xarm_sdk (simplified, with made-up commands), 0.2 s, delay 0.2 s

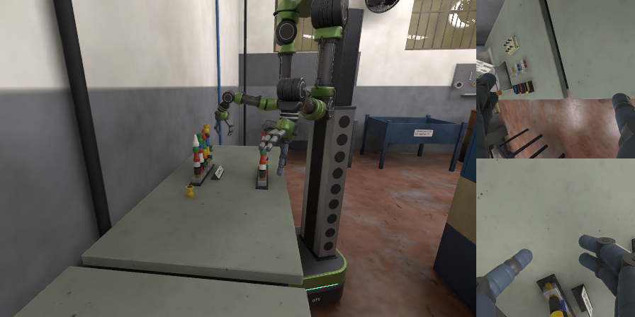R 422 -318 165, -14 11 -98, -81 56 18, 53, tips 0 -35 145, 12 34 147, -12 34 147. L 405 523 242, 52 49 -70, -52 -47 -72, 126, tips 0 75 145, 12 -74 147, -12 -74 147. Base. Camera 661 1187 462, -20 -93 -29, -98 21 0
right.set_servo_cartesian([421.9, -317.8, 164.8, 169.8, 0.6, -125.1])
right.set_gripper_position(354)
right.move_thumb(0.0, -35.4, 145.2)
right.move_index(11.5, 34.3, 147.0)
right.move_middle(-11.5, 34.1, 146.7)
left.set_servo_cartesian([405.5, 523.2, 242.0, -134.3, 0.3, -47.2])
left.set_gripper_position(850)
left.move_thumb(0.0, 75.2, 145.4)
left.move_index(11.5, -74.1, 146.5)
left.move_middle(-11.5, -74.1, 146.5)
base.move(0.0, 0.0, 0.0)

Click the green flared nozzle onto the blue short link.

right.set_servo_cartesian([470.0, -435.3, 122.0, 171.0, 0.1, -133.1])
right.set_gripper_position(358)
right.move_thumb(0.0, -35.7, 145.4)
right.move_index(11.5, 35.2, 146.9)
right.move_middle(-11.5, 34.8, 146.7)
left.set_servo_cartesian([405.3, 522.9, 242.3, -134.3, 0.3, -47.1])
base.move(0.0, -0.1, 0.0)
